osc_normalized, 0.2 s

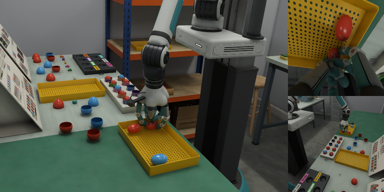R 453 374 27, -7 -10 -99, -53 -84 12, 20, tips 0 29 98, 23 -6 148, 5 -12 114, -6 -11 115, -23 -6 149. Camera 815 1249 527, -32 -86 -39, -94 33 5

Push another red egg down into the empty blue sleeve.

[0.000, 0.000, 0.000, 0.000, 0.000, 0.000, 0.72, 0.000, 0.000, 0.000, -0.004, -0.006, 0.000, 0.000, 0.000, 0.000, 0.000, 0.000, 0.000, 0.000, 0.000, 0.000]
